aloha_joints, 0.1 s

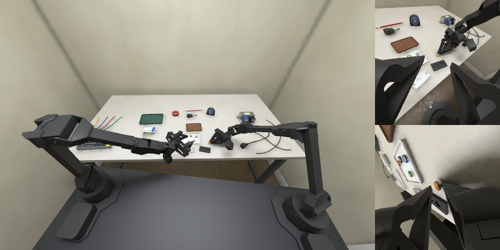R joints 30 38 95 67 47 158, 440 -97 821, -7 74 -67, 4 -67 -74, 18. L joints 70 5 121 -98 27 -69, 310 47 984, 68 -57 -47, -66 -75 -5, 45. Camera -125 9 1511, 72 8 -69, 11 -99 0
[1.224, 0.080, 2.113, -1.715, 0.468, -1.204, 0.68, 0.517, 0.658, 1.653, 1.162, 0.820, 2.752, 0.27]

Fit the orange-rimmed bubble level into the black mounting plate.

[1.224, 0.080, 2.113, -1.715, 0.468, -1.204, 0.68, 0.506, 0.649, 1.655, 1.154, 0.835, 2.758, 0.27]
